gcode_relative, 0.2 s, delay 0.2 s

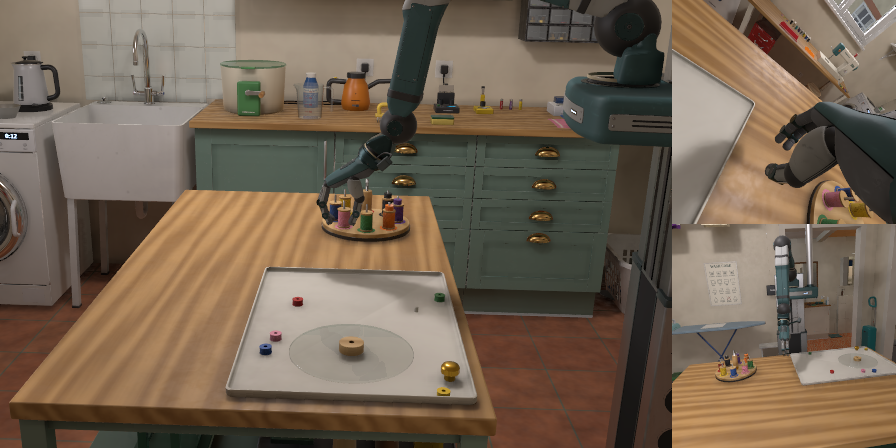R 585 -64 973, 0 0 -100, 99 -14 0, 32, tips 15 23 124, 24 71 125, 6 70 125. Base. Camera 399 1516 1469, 12 -94 -31, -99 -13 2

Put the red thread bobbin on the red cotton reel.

G91 G1 X10.4 Y44.4 Z-9.0 A-0.1 B0.3 C4.9 S32.0
